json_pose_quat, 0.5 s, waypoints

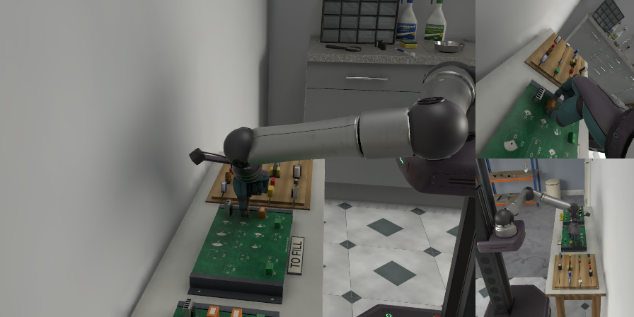R 499 121 32, -1 -5 -100, 1 -100 5, 9, tips 15 30 123, 15 64 125, 7 45 63, -10 43 56, -22 42 51. Base. Camera 347 1111 586, 15 -91 -39, -99 -17 -1
{"arm": {"position": [0.499, 0.121, 0.032], "rotation": [0.024, 1.000, 0.004, -0.004], "gripper": 0.009, "thumb": [0.015, 0.030, 0.123], "index": [0.015, 0.064, 0.125], "middle": [0.007, 0.045, 0.063], "ring": [-0.010, 0.043, 0.056], "little": [-0.022, 0.042, 0.051]}, "base": [0.000, 0.000, 0.000]}

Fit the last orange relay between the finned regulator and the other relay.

{"arm": {"position": [0.497, 0.121, 0.030], "rotation": [0.021, 1.000, 0.001, -0.007], "gripper": 0.008, "thumb": [0.015, 0.028, 0.123], "ring": [-0.010, 0.043, 0.055], "little": [-0.021, 0.041, 0.052]}}
